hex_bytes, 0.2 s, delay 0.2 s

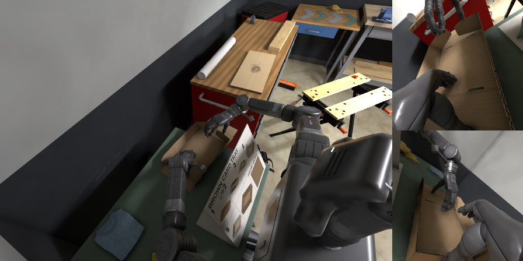R 90 802 655, -36 91 -20, -80 -41 -45, 96, tips 14 -12 123, 21 104 125, 4 106 125, -12 107 121, -28 103 103. L -50 875 501, 0 100 3, -24 3 -97, 96, tips 15 11 122, 21 -105 124, 4 -106 125, -12 -106 122, -28 -105 102. Base. Camera 1689, -2 76 65, 100 2 0

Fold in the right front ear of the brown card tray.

85988083E80282D79900080E808800800800800800800800800800800800800800800800800800800800184800800800800800800800800800800800800800800800800800800
